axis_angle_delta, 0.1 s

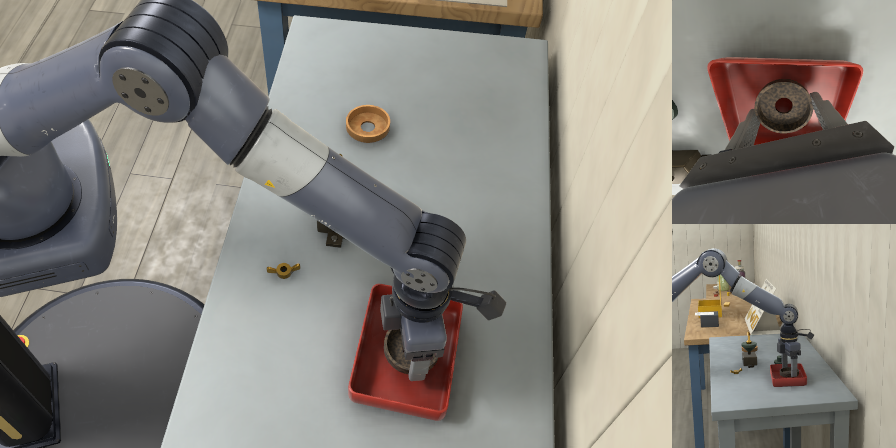R 542 -341 36, 0 0 -100, -18 -98 0, 74. Camera 339 -721 904, 15 56 -81, 96 -26 -1

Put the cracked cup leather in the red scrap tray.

position: 0.0 0.0 -1.3; rotation: -0.67 -0.75 -0.01 0.2; gripper: 6.4
